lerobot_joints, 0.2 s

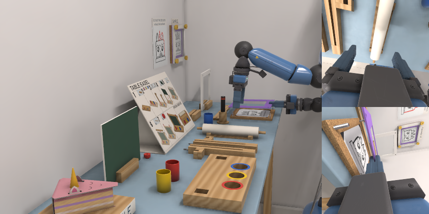R joints -35 -24 85 -122 -45 43, 418 -140 68, 100 -3 -3, 3 -1 100, 2. L joints 7 15 101 0 -112 -7, 525 271 155, 8 1 -100, 0 -100 -1, 94. Torso joints 697. Base. Camera 278 1886 505, 34 -91 -22, -94 -34 -3
{"right_j1.pos": -35.3, "right_j2.pos": -24.4, "right_j3.pos": 84.5, "right_j4.pos": -121.9, "right_j5.pos": -44.9, "right_j6.pos": 42.9, "right_grip.pos": 2, "left_j1.pos": 7.1, "left_j2.pos": 15.0, "left_j3.pos": 101.3, "left_j4.pos": -0.1, "left_j5.pos": -111.7, "left_j6.pos": -7.3, "left_grip.pos": 100, "t1.pos": 696.7, "forward.pos": 0.0, "left.pos": 0.0, "turn_left.pos": 0.0}

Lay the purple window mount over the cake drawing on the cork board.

{"right_j1.pos": -31.9, "right_j2.pos": -23.7, "right_j3.pos": 79.6, "right_j4.pos": -131.8, "right_j5.pos": -45.2, "right_j6.pos": 51.9, "right_grip.pos": 0, "left_j1.pos": 7.1, "left_j2.pos": 15.0, "left_j3.pos": 101.3, "left_j4.pos": -0.1, "left_j5.pos": -111.6, "left_j6.pos": -7.3, "left_grip.pos": 100, "t1.pos": 696.7, "forward.pos": 0.1, "left.pos": 0.0, "turn_left.pos": 0.0}
